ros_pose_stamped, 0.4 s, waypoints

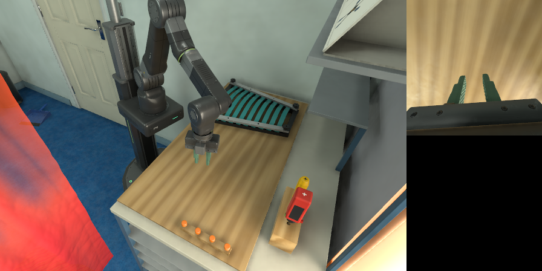R 597 -140 105, 0 1 -100, 83 56 0, 31. Base. Camera 1010 -538 745, -53 52 -67, 69 72 1
pose: {position: {x: 0.5969, y: -0.1403, z: 0.1049}, orientation: {x: -0.471, y: -0.882, z: -0.002, w: 0.001}}
gripper: {position: 0.0308}
base: {forward: 0.0000, left: 0.0000, turn_left: 0.000}

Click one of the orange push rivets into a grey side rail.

pose: {position: {x: 0.6769, y: -0.2701, z: 0.1074}, orientation: {x: -0.586, y: -0.810, z: -0.002, w: -0.001}}
base: {forward: 0.0000, left: -0.0001, turn_left: 0.000}
